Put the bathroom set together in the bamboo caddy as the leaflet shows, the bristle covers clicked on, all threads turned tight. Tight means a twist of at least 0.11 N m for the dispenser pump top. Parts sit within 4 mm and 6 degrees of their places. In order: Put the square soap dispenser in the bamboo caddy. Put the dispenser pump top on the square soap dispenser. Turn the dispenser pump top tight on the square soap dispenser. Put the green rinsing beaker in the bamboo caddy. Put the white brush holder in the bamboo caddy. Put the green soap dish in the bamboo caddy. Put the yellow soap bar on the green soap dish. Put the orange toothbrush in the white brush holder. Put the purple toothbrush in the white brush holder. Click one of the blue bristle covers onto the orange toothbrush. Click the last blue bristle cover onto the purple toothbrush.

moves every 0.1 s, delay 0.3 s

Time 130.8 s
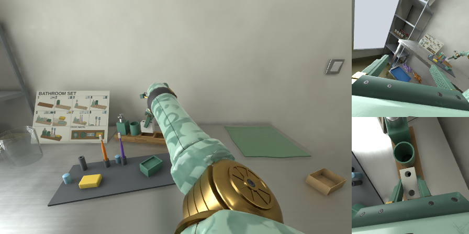C523 R458588431458591506516501599034e490531356 L407563156446512584579473555110e494599110 E425523

hold
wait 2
R500506498
R499512498500499501500
R499514498
R500514499
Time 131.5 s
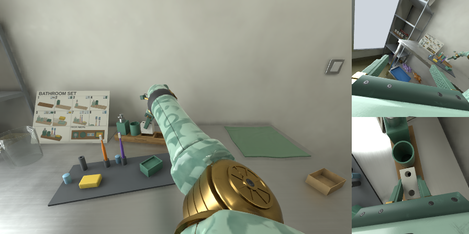C523 R458589431458591506516500599034e489532356 L407563156446512584579473555110e494599110 E425523

R500513499
R501512500
R501507500
hold
hold
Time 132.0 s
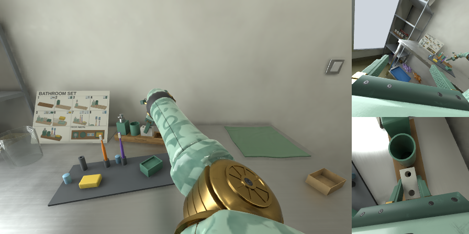C523 R457596430457590506515501599034e488534356 L407563156446512584579473555110e494599110 E425523

hold
R501501500499500501520
hold
hold
hold
R500494499
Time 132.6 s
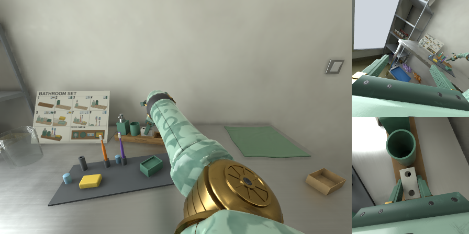C523 R457598431457590506515501599051e489536357 L407563156446512584579473555110e494599110 E425523

R500484499
R501474496500499500500
R503467489500496499500
R505472478500492499500
R508486468501486499500
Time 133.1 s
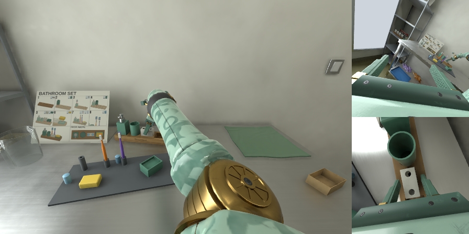C523 R458595430456590505515501599054e489534356 L407563156446512584579473555110e494599110 E425523

R510499461500483500500
R511505457500481500500e499468485
R512507456499481499500e502471485
R512507455499481499500
R511508455499481499500
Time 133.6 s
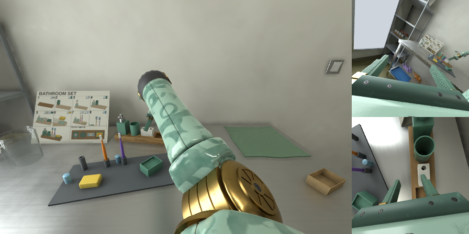C523 R461586416456590498494500600054e485513347 L407563156446512584579473555110e495599110 E425523

R511508456499481499500
R512508455499481499500
R513508453499481499500
R513507454499481499500
R512507459500481499500
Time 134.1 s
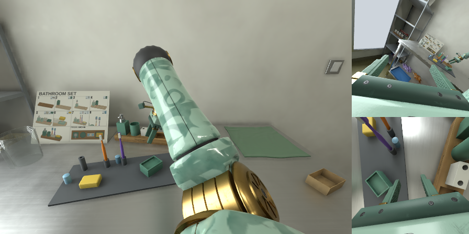C523 R466589395460590485464499593054e486503341 L407563156446512584579473555110e495599110 E425523

R510506465500483499500
R508505472499487500500
R506503480499491500500
R503502490
R501501496499498499500
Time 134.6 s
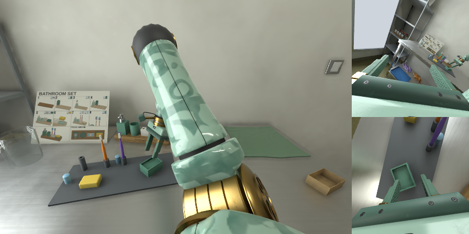C523 R472593373467591474436499577054e489494334 L407563156446512584579473555110e494599110 E425523

hold
hold
R499505500500498500532
R498511499499496501500
R498515499499496501500
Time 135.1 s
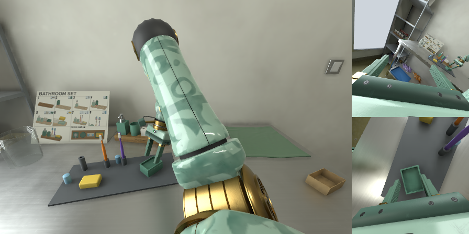C523 R474594367470591470429500571054e489493333 L407563156446512584579473555110e495599110 E425523

R499515500
R500510500
R501504500
hold
R500500500
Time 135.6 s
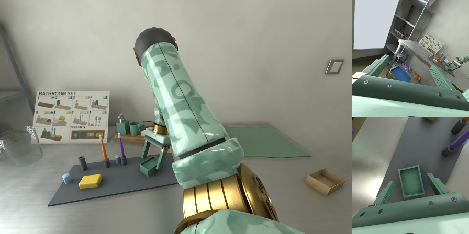C523 R473601367471590468426501567086e489497337 L407563156446512584579473555110e494599110 E425523

R500500500
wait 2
R500499501500501500460
R499499501500501500460
R499500501500501500460
R500498500500500500460
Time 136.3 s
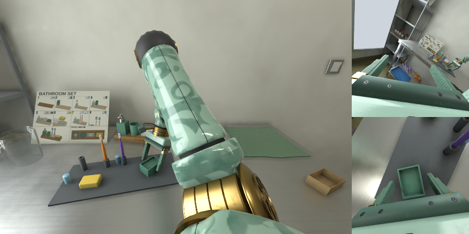C523 R473601367471590468426500568086e489497337 L407563156446512584579473555110e494599110 E425523

R500490500500500500490
R500480502500501500490
R501475510500504500490
R502475519500509500500
R503481528500513500500
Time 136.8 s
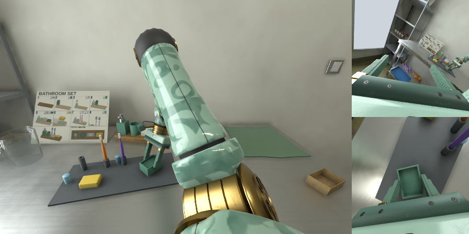C523 R473598368471590468427500568056e489496336 L407563156446512584579473555110e495599110 E425523

R503488534500516500500
R503492537501518500500
R504493538501518500500
R504492538501518500500
R504493538501518501500
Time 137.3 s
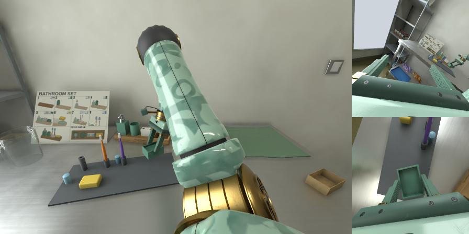C523 R474589381465590475443501582056e491495336 L407563156446512584579473555110e494599110 E425523

R504493539501519500500
R504493538501519500500
R504492538501518500500
R504492538501518501500
R505493539501518500500
